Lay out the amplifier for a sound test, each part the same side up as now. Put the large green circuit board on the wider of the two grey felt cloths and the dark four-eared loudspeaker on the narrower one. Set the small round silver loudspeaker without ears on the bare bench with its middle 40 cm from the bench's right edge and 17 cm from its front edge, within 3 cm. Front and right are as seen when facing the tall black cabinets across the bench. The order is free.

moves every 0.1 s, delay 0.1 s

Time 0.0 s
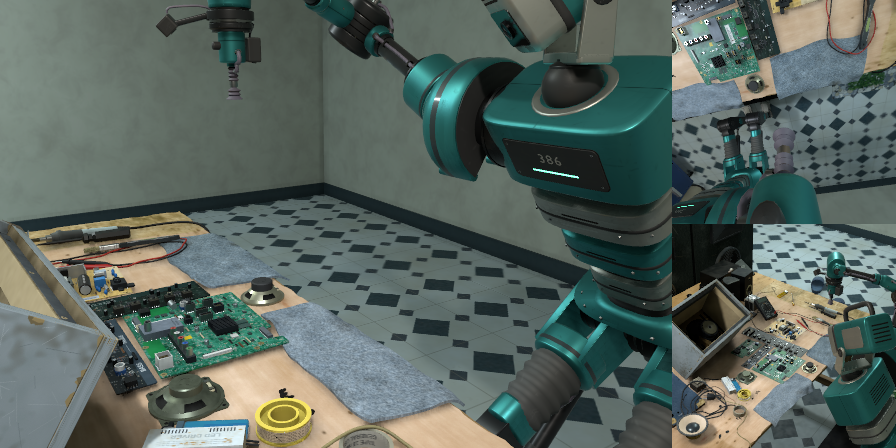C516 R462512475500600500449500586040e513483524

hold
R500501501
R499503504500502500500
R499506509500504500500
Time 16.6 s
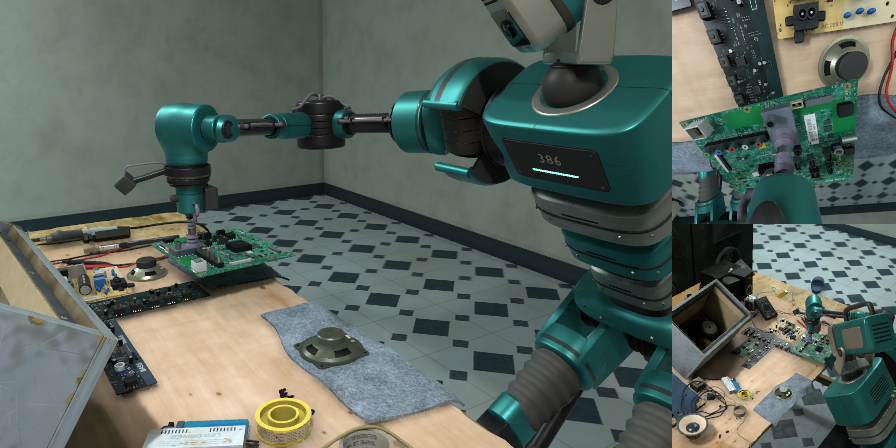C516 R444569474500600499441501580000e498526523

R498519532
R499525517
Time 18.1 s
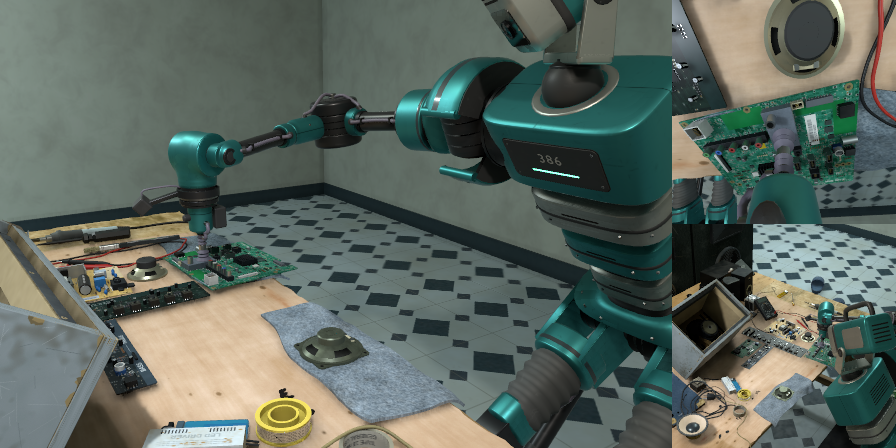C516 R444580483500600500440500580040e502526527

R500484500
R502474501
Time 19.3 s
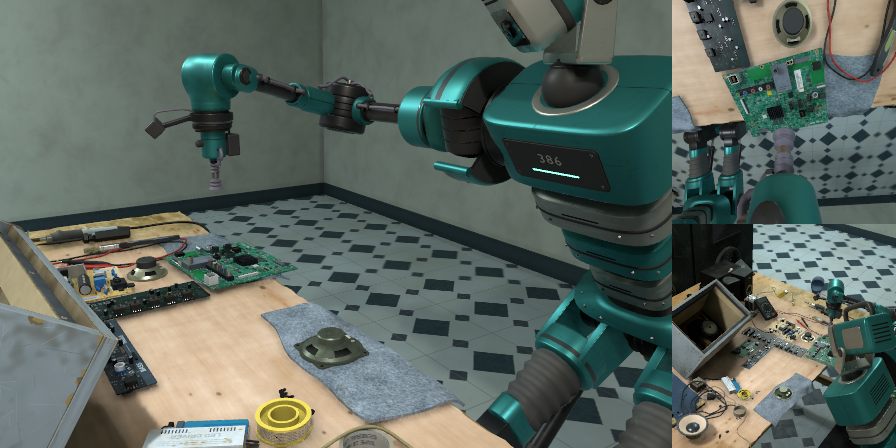C516 R451550487500600500440500580040e506520532

hold
hold
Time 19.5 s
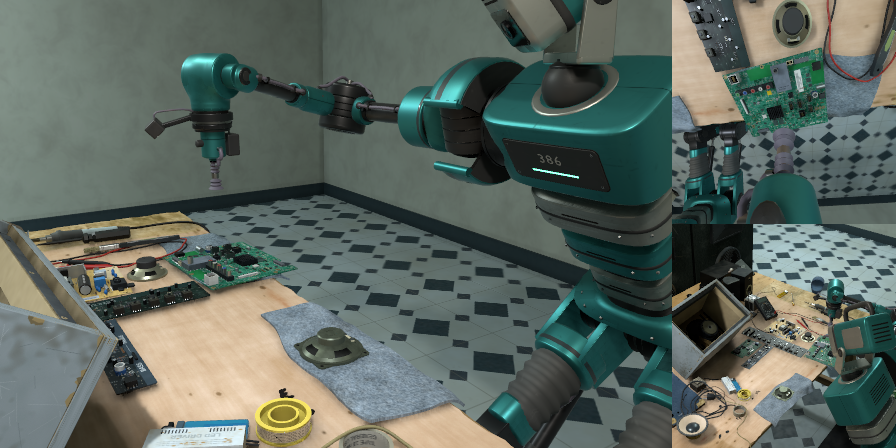C516 R451550487500600500440500580040e506520531

hold
hold
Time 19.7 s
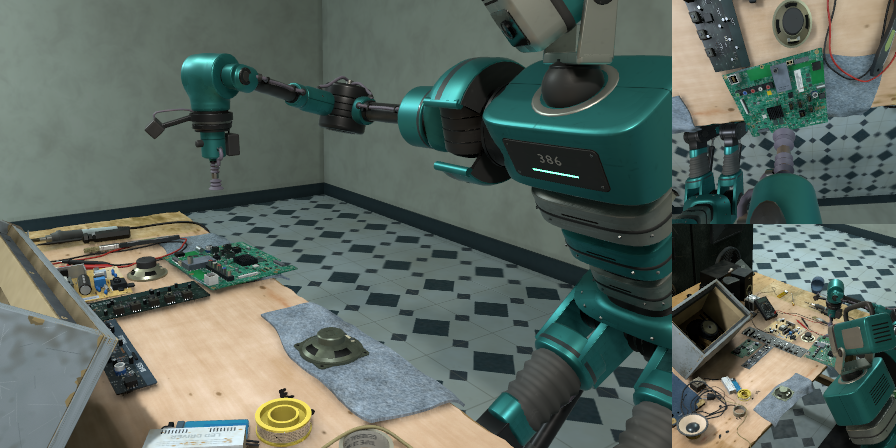C516 R451550487500600500440500580040e506520531

hold
hold
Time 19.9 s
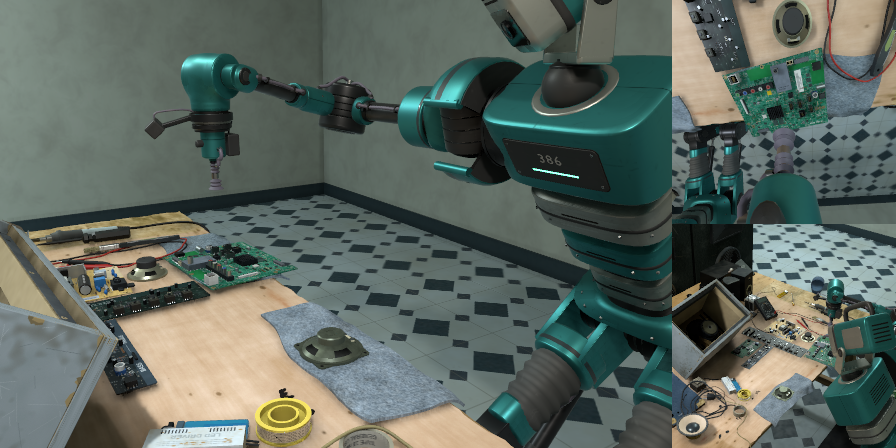C516 R451550487500600500440500580040e506520531

hold
hold
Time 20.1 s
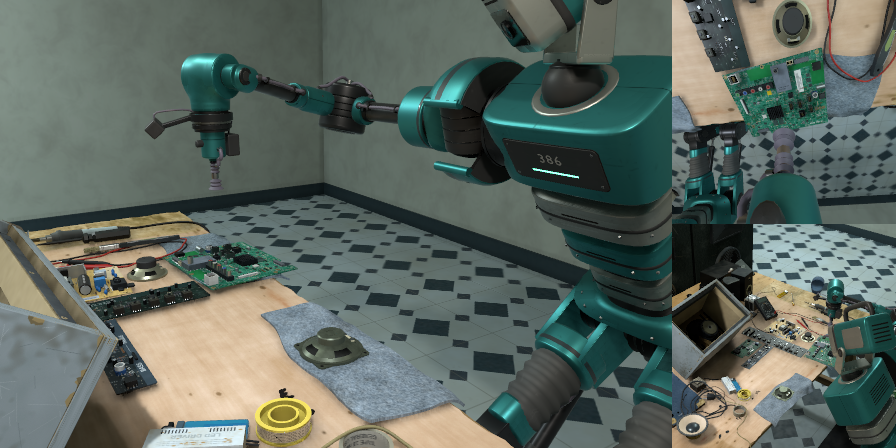C516 R451550487500600500440500580040e506520531

done
